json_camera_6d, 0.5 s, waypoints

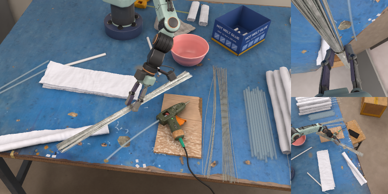R -38 19 900, -43 85 30, 62 52 -58, 22. Camera 786, 0 -67 -74
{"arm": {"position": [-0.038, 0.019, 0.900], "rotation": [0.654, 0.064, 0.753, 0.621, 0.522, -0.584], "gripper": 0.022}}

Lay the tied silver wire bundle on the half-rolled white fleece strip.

{"arm": {"position": [-0.247, 0.064, 0.881], "rotation": [0.797, 0.309, 0.519, 0.238, 0.630, -0.740], "gripper": 0.000}}
